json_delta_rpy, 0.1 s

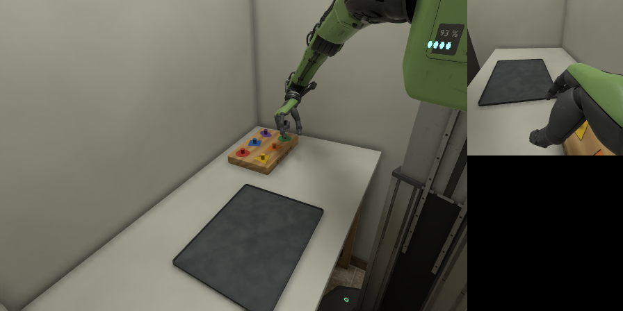R -36 -510 155, 15 55 -82, 99 -2 16, 40, tips 15 9 124, 15 84 126, 6 44 74, -10 40 66. Base. Camera 584 177 632, -40 -76 -52, -85 51 -9

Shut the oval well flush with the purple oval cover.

{"arm": {"position": {"x": 0.1, "y": 0.2, "z": -0.4}, "rotation": {"roll": 0.2, "pitch": -0.2, "yaw": -0.1}, "grip": 0.42}}
